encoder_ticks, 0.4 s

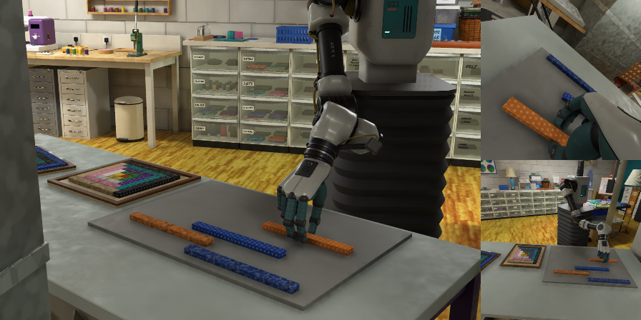R joints 30 -2 70 -27 -70 43, 596 -284 867, 2 -1 -100, 77 -64 2, 26, tips 15 26 124, 23 67 125, 7 68 126, -10 40 66, -21 39 60. Torso joints 399. Base. Camera 1684 -406 1316, -96 0 -27, 0 100 0
2388,2030,2841,1746,1254,2534,26,15,26,124,23,67,125,7,68,126,-10,40,66,-21,39,60,399,0,0,2048

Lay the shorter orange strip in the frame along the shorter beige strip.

2388,2030,2842,1746,1254,2534,17,15,32,124,24,63,125,7,61,125,-10,40,66,-21,39,60,399,0,0,2048
